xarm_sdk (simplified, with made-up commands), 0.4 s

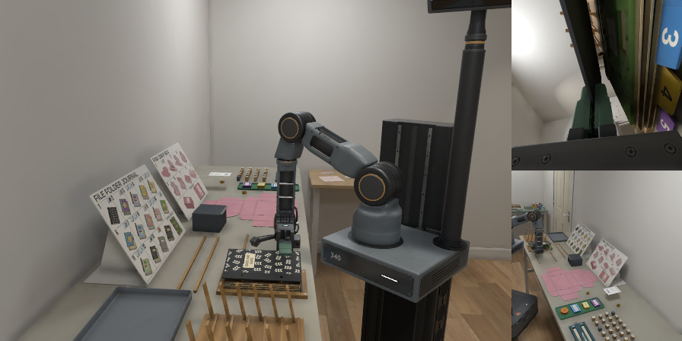R 248 -184 64, 70 70 -16, -11 -12 -99, 2. Base. Camera 1064 593 581, -65 -73 -22, -75 66 1
arm.set_servo_cartesian([248.4, -183.7, 64.5, -99.2, -0.3, -45.0])
arm.set_gripper_position(21)
base.move(0.0, 0.0, 0.0)

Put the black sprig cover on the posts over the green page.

arm.set_servo_cartesian([248.2, -183.5, 58.6, -99.2, -0.3, -45.0])
arm.set_gripper_position(0)
